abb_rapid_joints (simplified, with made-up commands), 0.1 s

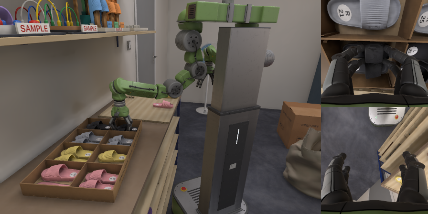R joints -9 -55 92 81 105 165 23, 355 -155 163, 0 0 -100, 0 100 0, 126, tips 18 -74 147, 18 74 147, -18 74 147, -18 -74 147. L joints 87 -20 62 61 133 130 -72, 101 586 36, 0 0 -100, 48 88 0, 41, tips 18 28 146, 18 -29 146, -18 -30 146, -18 28 146. Torso joints 755. Base. Camera -937 809 575, 85 -38 -36, -40 -92 1
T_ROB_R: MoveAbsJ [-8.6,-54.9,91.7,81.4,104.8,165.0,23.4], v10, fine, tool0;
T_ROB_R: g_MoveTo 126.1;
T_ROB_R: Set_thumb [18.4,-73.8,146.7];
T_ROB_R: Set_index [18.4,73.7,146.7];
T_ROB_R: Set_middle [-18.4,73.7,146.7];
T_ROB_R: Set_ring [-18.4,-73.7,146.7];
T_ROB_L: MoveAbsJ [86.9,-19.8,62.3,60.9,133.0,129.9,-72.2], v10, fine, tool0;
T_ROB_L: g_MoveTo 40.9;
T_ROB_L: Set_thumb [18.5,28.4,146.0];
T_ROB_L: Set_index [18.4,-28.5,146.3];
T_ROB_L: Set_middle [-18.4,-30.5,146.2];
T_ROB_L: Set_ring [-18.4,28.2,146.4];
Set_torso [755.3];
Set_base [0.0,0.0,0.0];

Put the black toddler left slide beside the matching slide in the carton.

T_ROB_L: MoveAbsJ [86.8,-19.8,62.1,61.0,133.2,129.6,-72.0], v10, fine, tool0;
T_ROB_L: g_MoveTo 44.3;
T_ROB_L: Set_thumb [18.5,30.2,146.1];
T_ROB_L: Set_index [18.4,-31.1,146.3];
T_ROB_L: Set_middle [-18.4,-32.4,146.4];
T_ROB_L: Set_ring [-18.4,29.8,146.4];
